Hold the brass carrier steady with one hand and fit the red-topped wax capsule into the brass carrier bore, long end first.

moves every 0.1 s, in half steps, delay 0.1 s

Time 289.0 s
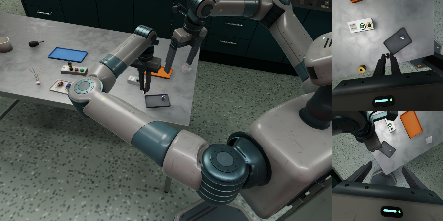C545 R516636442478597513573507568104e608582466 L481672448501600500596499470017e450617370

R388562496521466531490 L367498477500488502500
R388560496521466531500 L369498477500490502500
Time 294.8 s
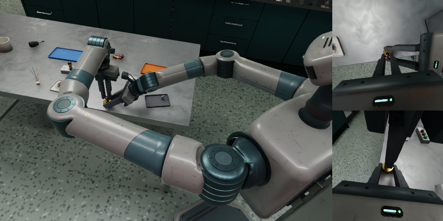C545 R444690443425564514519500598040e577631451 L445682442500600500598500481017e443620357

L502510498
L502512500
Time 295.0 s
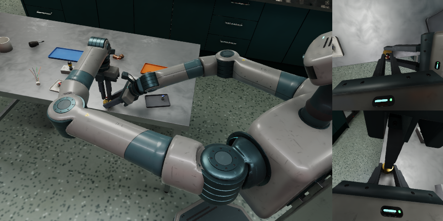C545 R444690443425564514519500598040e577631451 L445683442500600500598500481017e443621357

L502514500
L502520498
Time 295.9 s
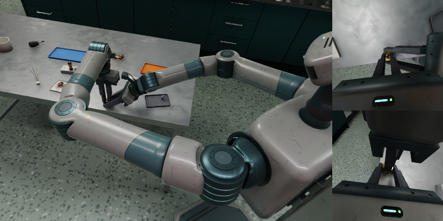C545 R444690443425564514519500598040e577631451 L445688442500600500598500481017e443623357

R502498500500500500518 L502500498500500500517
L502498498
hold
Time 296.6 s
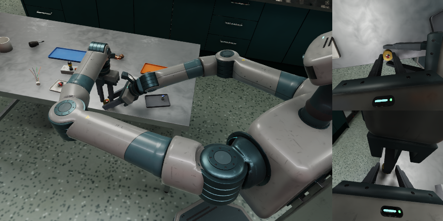C545 R445690442425565514519500598058e577631451 L445687442500600500598500481034e443623357

R546460490 L500438500
R565444485 L494412500
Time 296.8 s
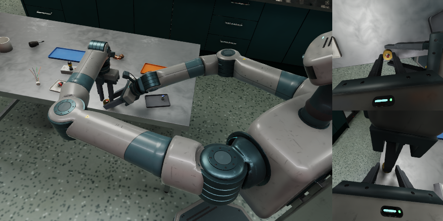C545 R447688442425565514519500598058e579630453 L445684442500600500598500481034e443621357

R581432483 L488392502
R585428483 L484390503e505444516
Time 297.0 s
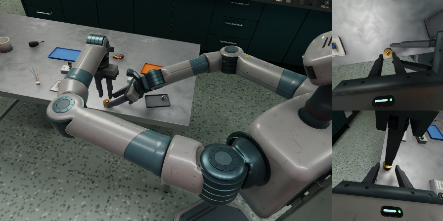C545 R455681441425564514519500598058e584627457 L443674443500600501598500481034e443618357

R571440485 L486406503
R552456490 L490432500
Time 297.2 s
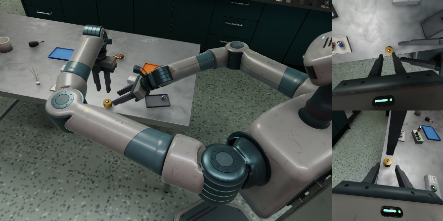C545 R459677440425564514519500598058e589624461 L442667443500600501598500481034e443613358

R530476493 L494462500
hold
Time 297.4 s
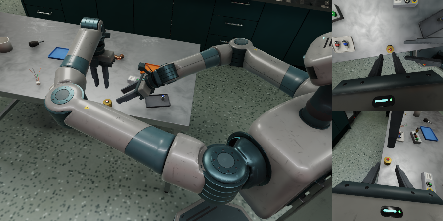C545 R462675439425564514519500598058e591622462 L442663443500600500598500481034e443611359

R506496498500500500500
hold
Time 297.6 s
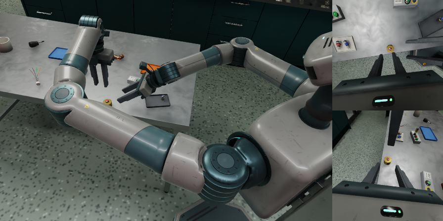C545 R463675439425564514519500598058e591622463 L441663443500600500598500481034e443610359

hold
hold
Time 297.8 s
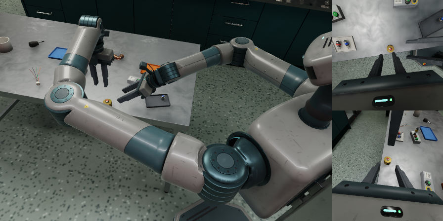C545 R463675439425564514519500598058e591622463 L441663443500600500598500481034e443610359

hold
hold
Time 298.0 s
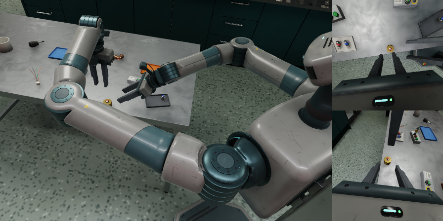C545 R463675439425564514519500598058e591622463 L441663443500600500598500481034e443610359

hold
hold
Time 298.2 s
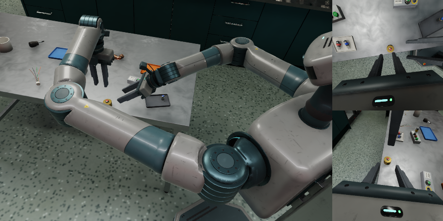C545 R463675439425564514519500598058e591622463 L441663443500600500598500481034e443610359

hold
hold
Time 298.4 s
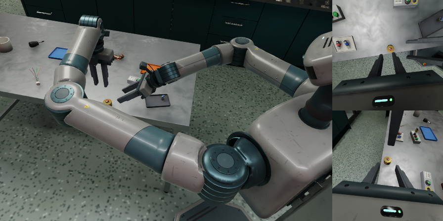C545 R463675439425564514519500598058e591622463 L441663443500600500598500481034e443610359

done
